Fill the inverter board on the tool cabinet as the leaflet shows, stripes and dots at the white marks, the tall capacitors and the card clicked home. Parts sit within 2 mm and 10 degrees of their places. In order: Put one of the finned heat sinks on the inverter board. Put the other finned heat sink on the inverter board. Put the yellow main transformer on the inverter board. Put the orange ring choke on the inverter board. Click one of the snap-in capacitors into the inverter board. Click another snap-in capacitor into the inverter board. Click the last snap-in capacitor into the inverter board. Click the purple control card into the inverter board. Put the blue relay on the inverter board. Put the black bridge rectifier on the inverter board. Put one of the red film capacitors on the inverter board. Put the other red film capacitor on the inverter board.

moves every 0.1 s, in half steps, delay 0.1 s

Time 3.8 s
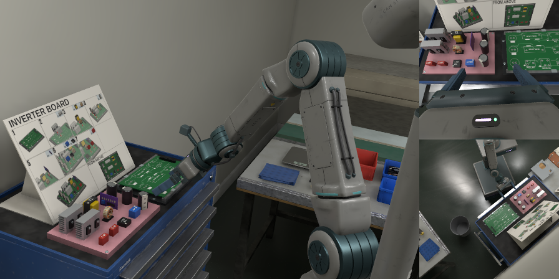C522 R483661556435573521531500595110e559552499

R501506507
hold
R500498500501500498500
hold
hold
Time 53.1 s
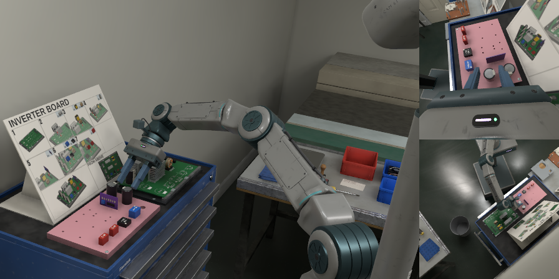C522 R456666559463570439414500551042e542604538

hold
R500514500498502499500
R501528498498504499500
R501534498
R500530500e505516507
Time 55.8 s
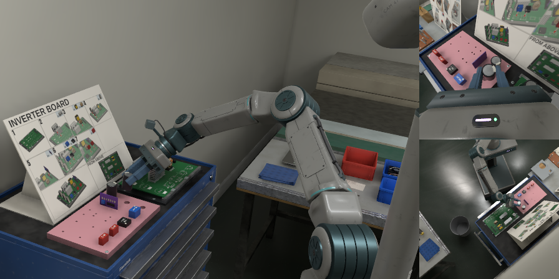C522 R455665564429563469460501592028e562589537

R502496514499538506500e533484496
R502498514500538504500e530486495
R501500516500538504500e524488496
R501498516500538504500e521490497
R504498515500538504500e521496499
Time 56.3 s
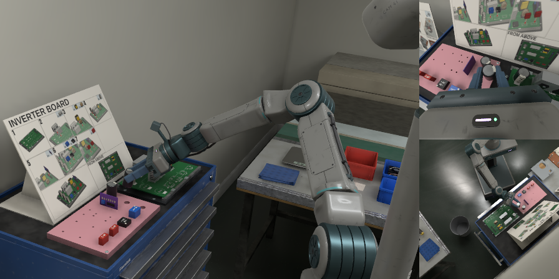C522 R455664568420559495494500600028e570584536

R504498515501538503500e519500503
R504498515501538503500
R503500517501538503500
R505500516499536502500
R506500514500538500500
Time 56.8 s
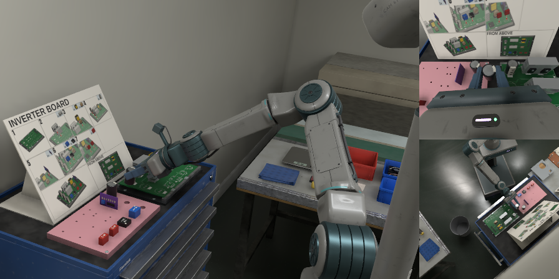C522 R456664572421557524529500596028e574584537

R506500514500538500500
R504500513502538501500e486506502
R506500514500538500500e478506500
R508500515500538500500
R507498513501538498500
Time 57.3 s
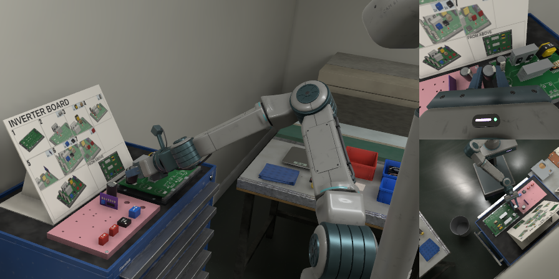C522 R458664576434557550560500580028e571585537

R508500511499538497500
R508500511498538499500
R510502512496538498500
R510502512497538496500
R508500511497538496500
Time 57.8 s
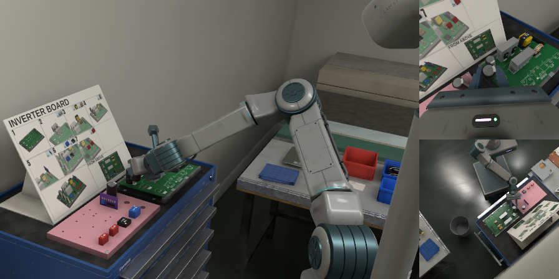C522 R460664580456558569584499554028e561584534

R509500509496538498500
R509500509496538500500
R509500509495538497500
R510502507495538497500
R510502507496538500500
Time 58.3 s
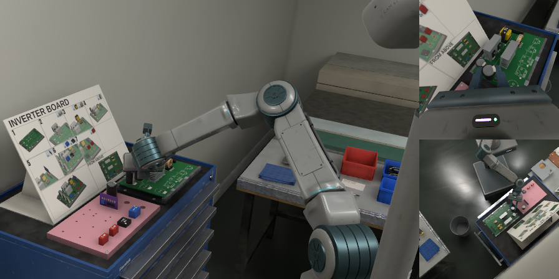C522 R462664583484561577598499521028e549586532

R512502508496538500500
R510502507494538499500e465528498
R509502504494536499500
R509504504496536500500
R509504504495538502500
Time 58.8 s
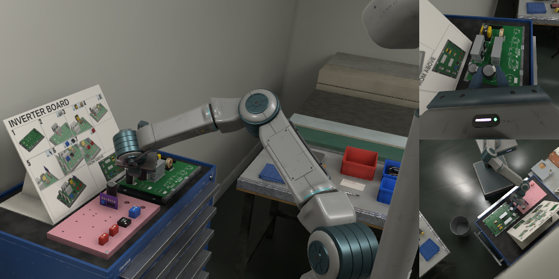C522 R465665585512565575599498486028e539592531

R509508504495538502500
R509512504495536502500
R507516504497530501500
R505520503499522502500
R504514502500512500500
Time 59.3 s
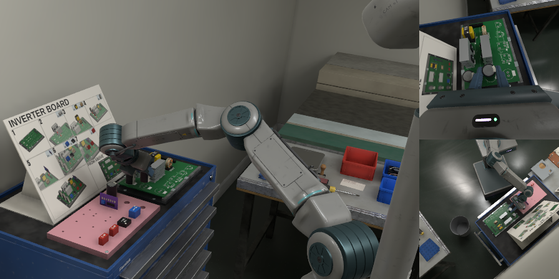C522 R467667586534568565589498455028e529601529

hold
hold
hold
R499500497
R499502497499502502500
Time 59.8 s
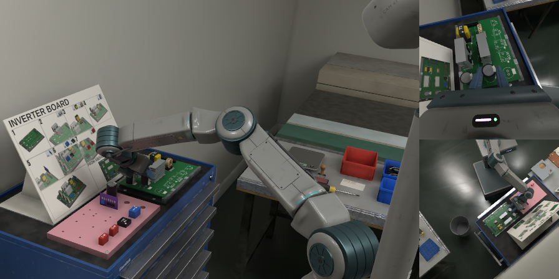C522 R468669586538568563587498450028e528603529

R499506497
R500510500500502500500
R500514500
R500512500
R500506500
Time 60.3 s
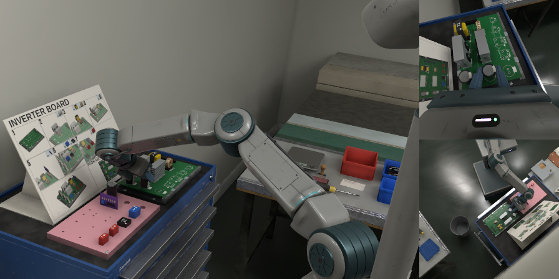C522 R468671586538568562586499449028e527605529

hold
hold
R500510500
R500516500
R500520500
R500524500
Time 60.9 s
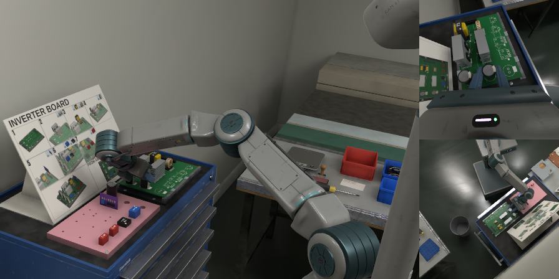C522 R468672585538568563586500449028e527605529

hold
hold
R500512500
R500504500
R500498500
R500492500
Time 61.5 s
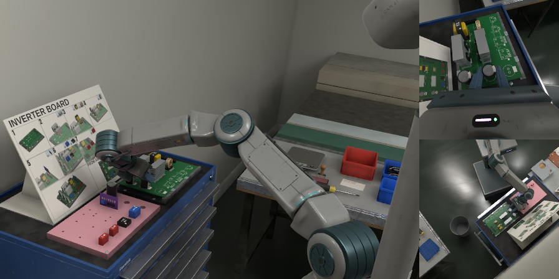C522 R468672586538568562586499449028e527605529

hold
hold
R500492500500500500510
hold
hold
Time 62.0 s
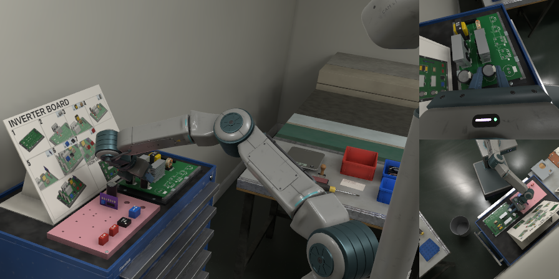C522 R468672586538568562586499449030e527605529

hold
hold
hold
hold
R498476499499494502500
